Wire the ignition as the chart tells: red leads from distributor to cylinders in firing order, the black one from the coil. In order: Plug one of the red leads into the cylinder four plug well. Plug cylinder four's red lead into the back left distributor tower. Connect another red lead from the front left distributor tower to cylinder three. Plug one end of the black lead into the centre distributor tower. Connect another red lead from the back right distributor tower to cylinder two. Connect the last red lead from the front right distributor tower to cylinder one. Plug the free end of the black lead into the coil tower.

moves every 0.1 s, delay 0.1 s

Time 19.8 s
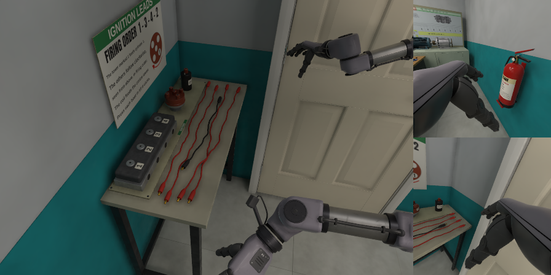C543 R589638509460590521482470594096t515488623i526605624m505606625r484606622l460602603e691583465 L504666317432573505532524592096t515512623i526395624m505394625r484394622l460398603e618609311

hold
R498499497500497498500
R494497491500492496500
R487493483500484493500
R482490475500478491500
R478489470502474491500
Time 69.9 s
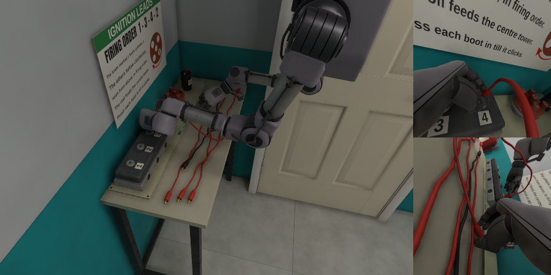C543 R497709527446580527440485422023t513528624i522566625m505566625r489540566l473538559e604650498 L448684485517558580598500479010t516467624i521442626m505443626r488457556l472460550e541647418

Rt502505500i500495500m500495500
Rt502506500i500495500m500495500
Rt502506500i500495500m500495500
Rt502501500i500499500m500495500
Rm500495500
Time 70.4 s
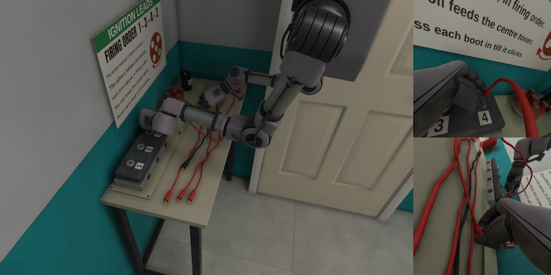C543 R496709527445580527440485422013t513532625i522561626m505558625r489540566l473538559e604650498 L448684485517558580598500479010t516467624i521442626m505443626r488457556l472460550e541647418

Rt502504499i500497499m500499500
Rt503516495i499492497m500496497r500500499l500500499
Rt504527490i499487495m500491494r500500497l500500497
Rt505534486i499483494m500486493
Rt505532486m500486493r500500497l500500498
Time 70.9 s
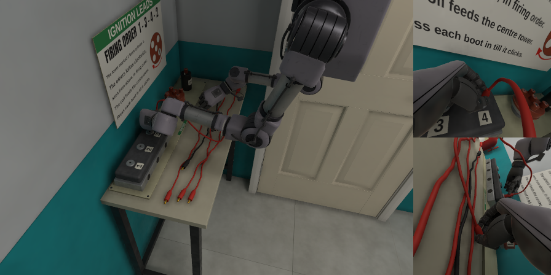C543 R496709527445580526440484422009t513534624i522560625m505557625r489540563l473538557e604650498 L448684485517558580598500479010t516467624i521442626m505443626r488457556l472460550e541647418

Rr500500497l500500498
Rm500485492l500500498
Rr500500497l500500498
hold
Rt507530487r500501497l500501498
hold
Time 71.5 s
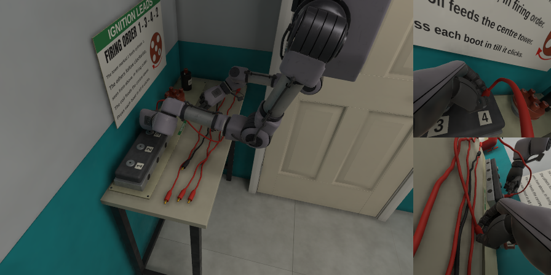C543 R496709527445580526440484422009t512535624i522560626m505558625r489540559l473538554e604650498 L448684485517558580598500479010t516467624i521442626m505443626r488457556l472460550e541647418

hold
R506490496498501499500r500501499l500501499
R508477493495502498500
R500462495488506496500t506527489i499484494m500486493r500501499l500501499
R488453502480509494500t507529487i499483493m500486492r500501499l500501499
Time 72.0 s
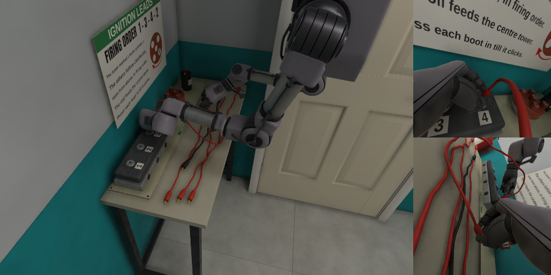C543 R498701524449583522436480426009t513535624i522560626m505557625r488542556l472540552e606650496 L448684485517558580598500479010t516467624i521441626m505443626r488457556l472460550e541647418

R475451508475512493500t507530487m500485492
R467455513473513491500
R464460514472513490500t505524491i499486495m500489494
R465462515472513489500t505522492i499487496
R467466514472513488500
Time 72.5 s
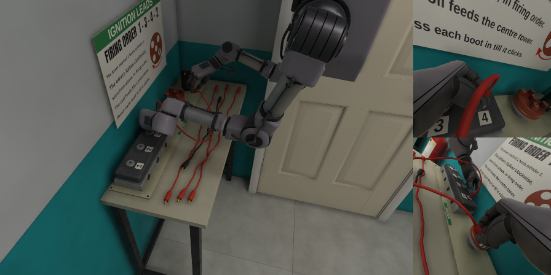C543 R484680528463593493419464453009t513534624i522560626m505557625r488543556l472540551e593650506 L448684485517558580598500479010t516467624i521442626m505443626r488457556l472460550e541647418

R468470513473513487500i499487495m500489495
R470476512473513487500
R471481511473514487500
R473487511473514487500
R475493509473514487500m500490495
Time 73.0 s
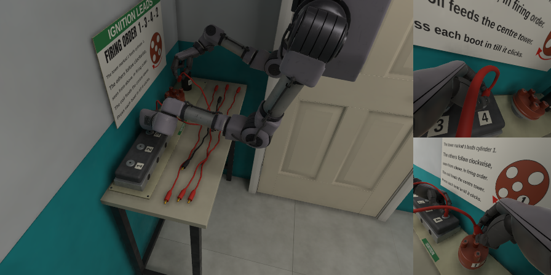C543 R468667533479587455405472491009t513534625i522560626m505557625r488543556l472540551e574645520 L448684485517558580598500479010t516467624i521442626m505443626r488457556l472460550e541647418

R478499508473514488500t505526490i499486495m500488494
R479502505475513489500t506529488i499485494m500487493
R483506500479511491500t506531486i499483493m500486492
R487509494483509493500
R492512490488507495500
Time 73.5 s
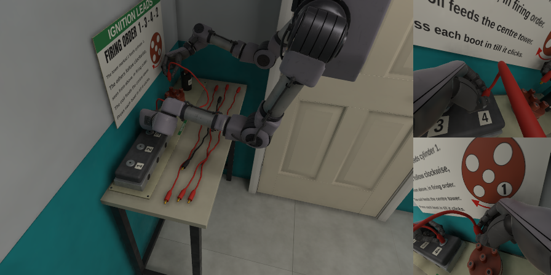C543 R457667534481562424402495521009t513535624i522560625m505557625r488543556l472540551e562638527 L448684485517558580598500479010t516467624i521442626m505443626r488457556l472460550e541647418

R496511489493504497500t506524491i499487495m500488494
R499507493t506522492i499488495m500489494
hold
hold
hold
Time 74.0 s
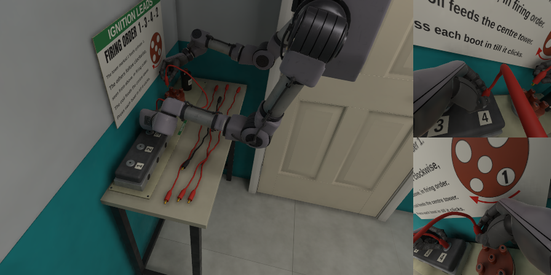C543 R456669531479557421403500525009t513534624i522560625m505557625r488543556l472540551e561638525 L448684485517558580598500479010t516467624i521442626m505443626r488457556l472460550e541647418

hold
Lt504471487m500518490
hold
R501502499
R500505498
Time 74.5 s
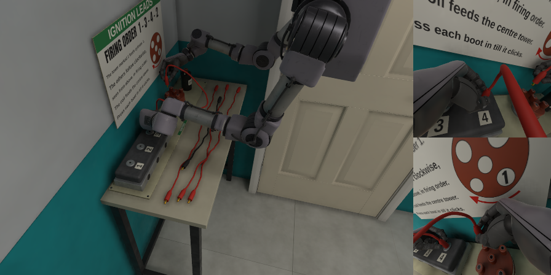C543 R456669531479558421403499525009t513534624i522560625m505557625r488543556l472540551e561638525 L447684485517558580598500479010t516467624i521442626m505443626r488457556l472460550e541647418

R500509497501501501500
R500511497502501503500
R501511497502500503500
R500509498501500502500t506524491i499487496
R500506498
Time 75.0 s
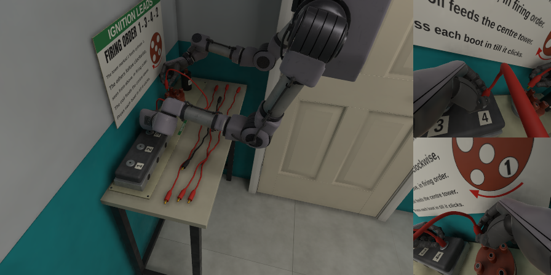C543 R455674529477558422403495525009t513534624i522560625m505557625r488543556l472540551e562639524 L448684485517558580598500479010t516467624i521442626m505443626r488457556l472460550e541647418

Rt505522492i499488496
hold
hold
hold
hold
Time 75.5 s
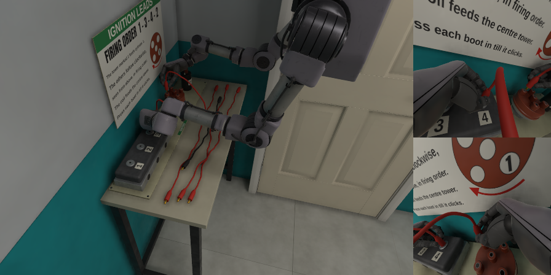C543 R455675529477558422403495525009t513534624i522560626m505557625r488543556l472540551e562639523 L448684485517558580598500479010t516467624i521442626m505443626r488457556l472460550e541647418

hold
hold
R501500500500500501500
R501501501499500502500
R501501501498500503500
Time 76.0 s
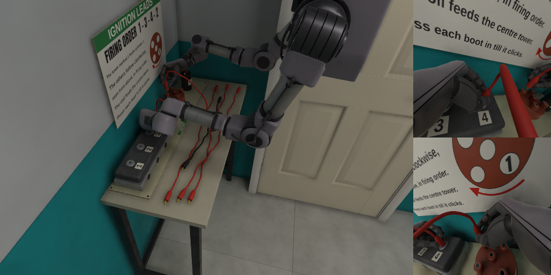C543 R455675529476558422403494525009t513534624i522560626m505557625r488543556l472540551e562639524 L448684485517558580598500479010t516467624i521442626m505443626r488457556l472460550e541647418

R501503501
R501506500
R501508500
R500507500
hold
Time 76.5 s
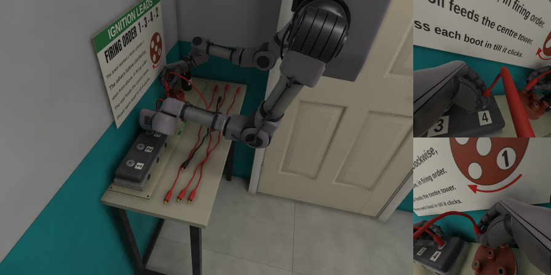C543 R455677529475556421404492525009t513534624i522560626m505557625r488543556l472540551e562638525 L448684485517558580598500479010t516467624i521442626m505443626r488457556l472460550e541647418

hold
Rt504524491i499486495
Rt504522492i499487495
R501502499t504525490i499486494m500488494
R503504498t505528489i499484494m500487493
R504506497t505531486i499483493m500486492
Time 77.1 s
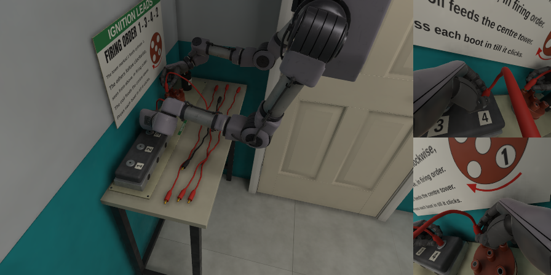C543 R455678529475556421404492525009t514534624i522560625m505557625r488543556l472540551e561638525 L448684485517558580598500479010t516467624i521442626m505443626r488457556l472460550e541647418

R504508497
R504508498t506530487m500485492
R504508498
R505510498
R505511497
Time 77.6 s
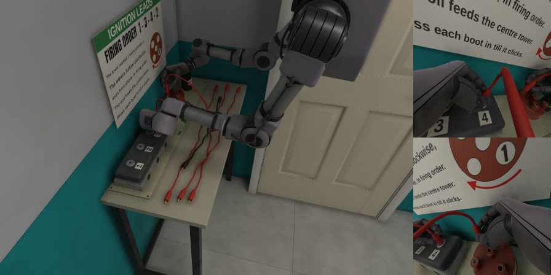C543 R455679529474556421404491526009t513535624i522560625m505558625r488543556l472540551e562639524 L447684485517558580598500479010t516467624i521442626m505444626r488457556l472460550e541647418

R506511497
R507512496
R507512496
hold
hold
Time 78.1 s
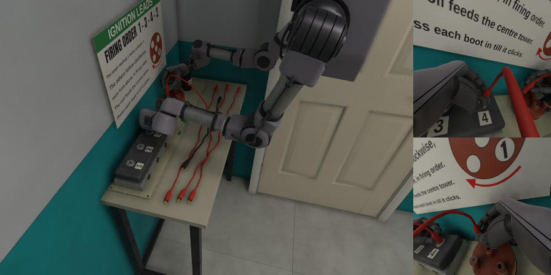C543 R456681529474556421404491526009t514536624i522561626m505558625r488543556l472540551e563639524 L447684485517558580598500479010t516467624i521442626m505444626r488457556l472460550e541647418

Rt505528488i498481493m500483491
hold
Rt503522491i499485494m500486493 Lt502476491i499513495m500514493
R505508497500500499500t501509497i500494498m500494497 Lt501491497i500505498m500506497
R504505498500500500500t500499500i500500499m500501500 Lt500501500i500499500m500499500
R502503499i500501500
R500501500t500498500 Lm500499500
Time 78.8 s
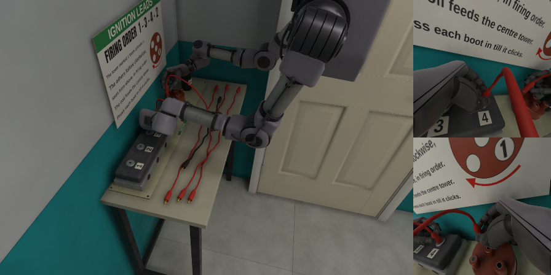C543 R456681529473556422404490526010t514536624i522563626m505560625r488543556l472540551e563639524 L447684485517558580598500479012t516469624i522441626m505443626r488457556l472460550e541647418

R500499500i500499500m500501500 Lt500501500i500499500
R500498501t500497500i500501500m500503500 L501500499t500502500i500498500m500498500
R503492509t500493500i500505499m500507500r500499502l500499502 L499494492t500506500i501493500m500492500r500501502l500501502
R507484518501500501500t500492500i501507499m500507500r500498506l501498505 L498485482t499507500i501491499m500488499r500501505l501502505
R519473525505500500500i500504500r500497507l501498506 L502474469496501502500t499504500m500492499r500501505l501502506
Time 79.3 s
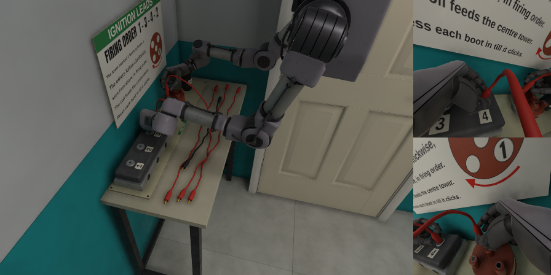C543 R456680530473556421404491526018t514531624i522566626m505564625r488543556l472540551e563639526 L448684484517558580598500479020t516472624i522436626m505438626r488458556l472460551e541647417

R531467526510500498500t501497500i500501500r500498506l500499505 L510467458490501505500t499501500i500498499m500497499r500501506l500501505
R541474525518504496500i500498500r500499504l500499503 L520473450482497507500i500501500m500501500r500501505l500500504
R545486523525509496500r500500503l500500502 L526485447477492509500t500499500r500501504
R544502521527513496500i500499500 L525501446475487509500
R541512521528516496500l500500501 L520513445474484509500
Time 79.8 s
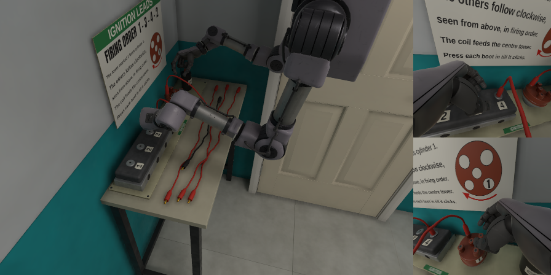C543 R474668545470578444406486531028t515525624i522568625m505568625r489540565l473538559e585646525 L455672459505578562599506486029t515475624i522431625m505431625r489460565l473462559e558650408

R538520522527517496500 L515520447473485509500
R536524522527517495500 L513523450471488508500
R534528522528515492500 L512525453469492507500
R533531521530513489500 L511526454467495507500
R531531519530509486500 L509525458467500506500
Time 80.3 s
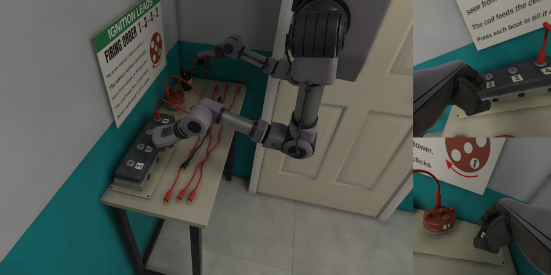C543 R493680559471595496415476547028t515525624i522568625m505568625r489540566l473538559e598650508 L462683430483597516599517501028t515475624i522431625m505432625r489460566l473462559e575649408

R529530518530505484500 L509524461467503505500
R526527517528500484500 L508522464469505503500
R524527515527497483500 L508522466469507502500
R519523512523495484500 L506518473474508502500
R514517509518495487500 L505515479480508501500
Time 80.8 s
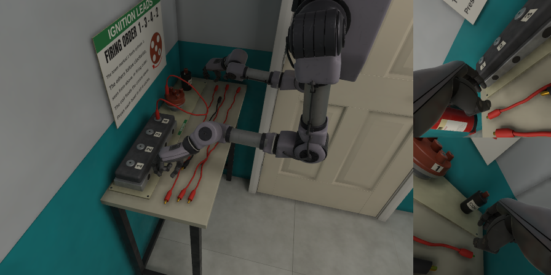C543 R507692570494591541411476539028t515525624i522568625m505568625r489540566l473538559e602650501 L466694410476592468597520485028t515475624i522431625m505432625r489460566l473462559e579648403

R511512508513495490500 L503511485485506500500
R508508505508497493500 L503507489490504500500
R504504503504498496500 L501503495495502500500
hold
R500501500
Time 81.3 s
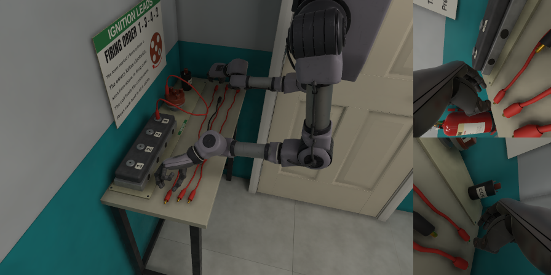C543 R513698574504581559406484529028t515525624i522568625m505568625r489540566l473538559e604650501 L468698402472581449595515472028t515475624i522431625m505432625r489460566l473462559e580648397

hold
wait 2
R499500500
hold
R499500500
hold
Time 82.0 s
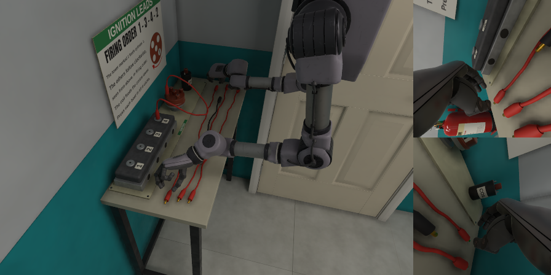C543 R512698574504581559405484528028t515525624i522568625m505568625r489540566l473538559e603650502 L468698402472581449595515472028t515475624i522431625m505432625r489460566l473462559e580648398

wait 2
R500504500 L499505500
R500510501 L499510500500499501500
R500516501500499500500 L498516500499498501500
R500520501500498500500 L498519501499498501500
R500519501 L499518501
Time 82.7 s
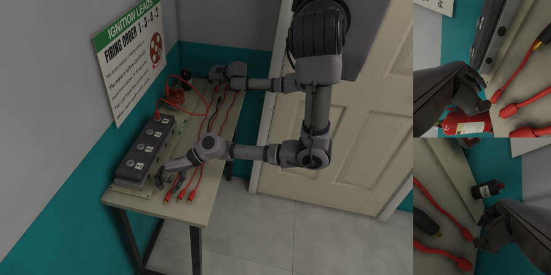C543 R513703574504581559405484528028t515525624i522568625m505568625r489540566l473538559e603650503 L467703402472580448595515473028t515475624i522431625m505432625r489460566l473462559e578648397

R500516501 L500516500500499500500
R501510500 L500511500
R500506500 L499506500
R500503500 L500503500
hold
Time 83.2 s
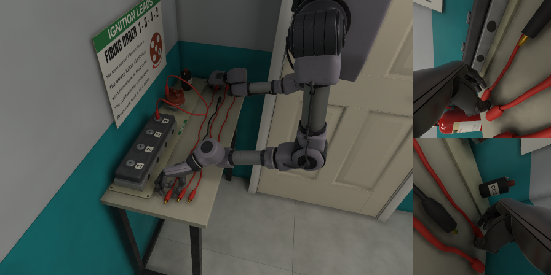C543 R512709574503580559405484527028t515525624i522568625m505568625r489540566l473538559e602650505 L467709403473580447595516475028t514475624i522431625m505432625r489460566l473462559e576649397

hold
Rt501500501 Lt502500501
Ri500498500m500498500 Li500501500m500501500
Rt501504500i500495500m500495500 Lt502496500i500505500m500504500
Rt501505500m500495500 Lt501495500m500504500
Rt501506500i500495500m500495500 L500502499t502494500i500505500m500504500
Rt501505500i500495500m500495500 Lt502495500i500505500m500504500
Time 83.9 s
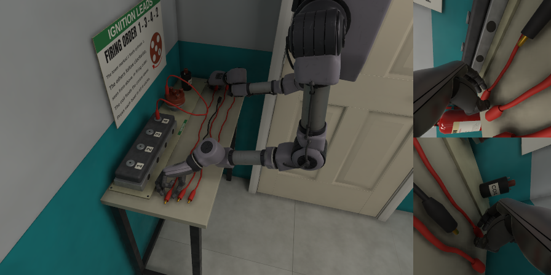C543 R512709574504581559405484527021t514528624i522564625m505564625r489540566l473538559e602650505 L467709403473580447596515475023t513473624i522435625m505435625r489460566l473462559e576649397

Rt501505500i500495500m500495500 Lt502495500i500505500m500504500
Rt501505500i500495500m500495500 Lt502495500i500505500m500505500
Rt501500500i500499500m500495500 Lt502499500i500501500m500505500
Rt501503499i500498499m500499499 Lm500505500
Rt502515495i499492497m500495497r500500499l500500499 Lm500502500
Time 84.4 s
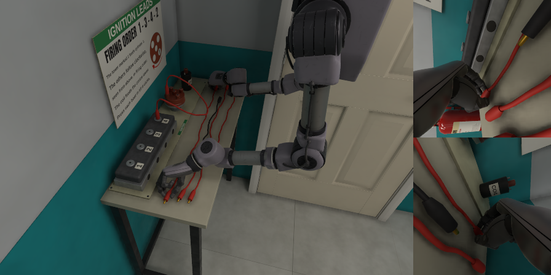C543 R512709574503581559405484527012t514531625i522560626m505558626r489540566l473538559e602650505 L467709403473580447595516475013t513469625i522440626m505441625r489460566l473462559e576649397

Rt503526490i499487495m500490494r500500497l500500497 Lt503486496i499508498m500504498r500500499
Rt504532486i499483494m500486493 Lt504475491i499513495m500509495r500500497l500500497
Rr500500497l500500498 Lt505467486i499517494m500513493
Rt505530487i499483493r500500497l500500498 Li499517493r500500497
Rm500485492l500500498 Lm500513493r500500497l500500498
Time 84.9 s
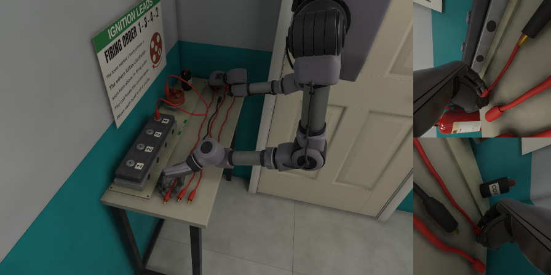C543 R512709574503581559405484527009t513534624i521559626m505558625r489540562l473538556e602650505 L466709403473580447595516475009t513466624i521441626m505443625r489460563l473462556e576649397

Rr500500497l500500498 Lm500514492l500500498
Lt506470487r500500497l500500498
Rt506529487r500501497l500501498
Lr500499497l500499498
hold
Rr500501499l500501498
R500499500 L501500500r500499499l500499498
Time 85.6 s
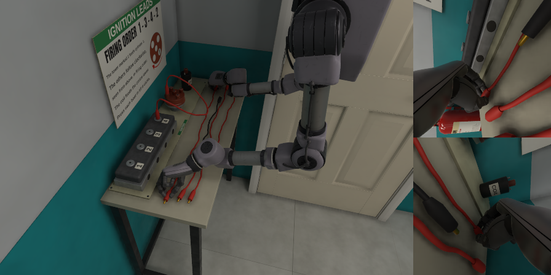C543 R512709574503581559405484527009t513534624i521559626m505557625r488541557l473539553e602650505 L467709403472580447595516475009t513466624i521441626m505443625r488459557l473461553e576649397

R499492496498500501500 L502491505501500499500
R497482491496501502500t506529488r500501499l500501499 L503479511504500499500t505473489i499515494m500513493r500499499l500499499
R491468484490503504500 L499467519512497498500t504479492i499512495m500510494r500499499
R485458478484505507500 L494461524520493497500
R478457476479506510500 L487462527526491497500t505476491i499514495m500511494
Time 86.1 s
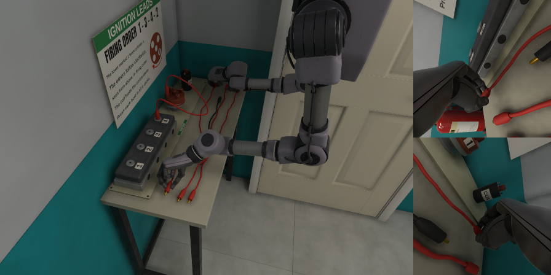C543 R510700569501586551406483531009t513534624i521559626m505557625r488543556l472540550e602650501 L467700408476586456596516479010t513466624i521441626m505443625r488457556l472460551e578648401

R475460476475506511500 L483465528528492496500t504477492
R472462476472503511500 L481468529529497494500t504479492i499513495m500510495
R470461475471499509500 L479467531529502493500
R467461474471493508500 L478468533528507493500t504477492i499514495m500511495
R466462473472489507500 L477469534526512493500t505474490i499515494m500512494
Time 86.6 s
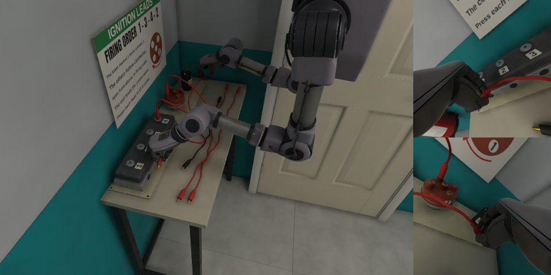C543 R494678553485599502410485542008t514534624i521559626m505557625r488543556l472540550e590650501 L457681427487599507599513492010t513466624i521441626m505443625r488457555l472460551e565650406

R466467474473486506500 L477473533525515493500t505471488i499517493m500513493
R467474476473485505500 L476478531524516493500t505470487m500514492
R468483479472487506500 L476486529525513492500
R470490483471491506500 L477492527527509490500
R473497485470495504500 L480497523528504488500
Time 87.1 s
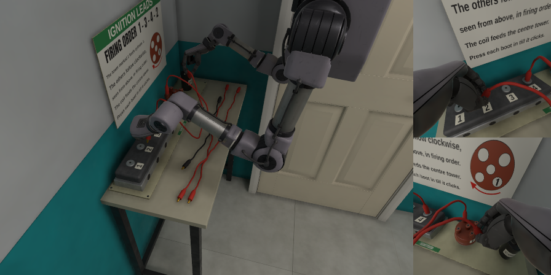C543 R477665538480586453404492526008t513534624i521559626m505557625r488543556l472540550e579647517 L446671445507587550596508473009t512466624i521441626m505443625r488457555l472460551e543649394

R475502486470498503500 L481501520527501487500
R480507486474500502500 L485505518523499488500
R486511486480501501500 L490508516518498491500
R492513487487501501500 L495511513512498493500
R496513489493501501500 L498512511508499496500t508471488
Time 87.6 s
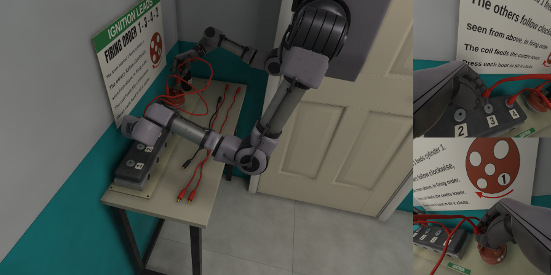C543 R468667530480561423403499525008t513534624i521559626m505557625r488543556l472540550e574644523 L440671455520562576597501474009t512465624i521441626m505443625r488457555l472460551e534646391

R498508493497501500500 L499508507
Lt507478492i499514495m500510495
R500501500500500500500t507529488 Lt505479492i499513495
hold
R500500501
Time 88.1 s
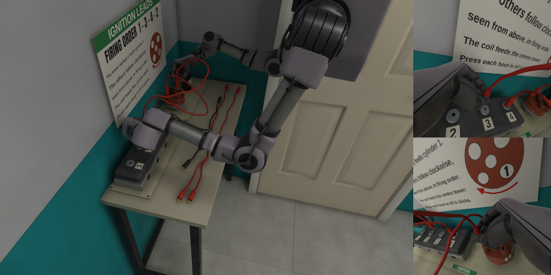C543 R468669527479558421403500525008t514534624i521559626m505557625r488543556l472540550e574644522 L440673458521558579597500474009t514466624i522441626m505443625r488457555l472460551e533646392

hold
R500501500 L500501501
R500506499501500500500 L502505505
R499511498502500499500 L504510509499500500500
R499509498 L506512511
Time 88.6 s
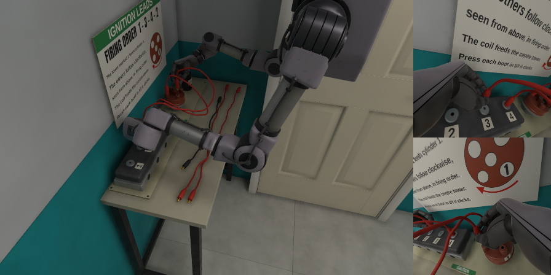C543 R468672527479559422403500525008t514534624i521559626m505557625r488543556l472540550e573644521 L441675460521558579597500474009t514466624i521441626m505443625r488457555l472460551e533646394

L505511510499500500500
R500503499501500500500 L504508508499500500500
R500506499 L502506505
R500508498501500500500 L501506503
R500508499 L500506501
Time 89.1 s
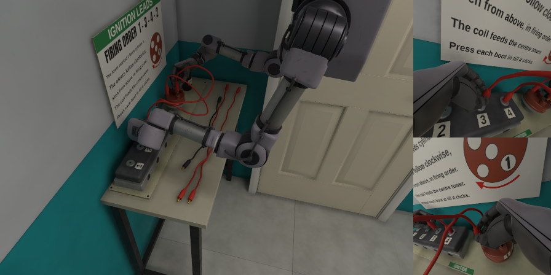C543 R467674527479560423403500525008t514534624i521559626m505557625r488543556l472540550e573644520 L442679463521559578597500474009t514466624i521441626m505443625r488457555l472460551e535647398

R500507500 L500506500
R500507500 L500507500
hold
R501502500 Lt503476491i499516494m500510495
L502504499t503474489i499517493m500511494
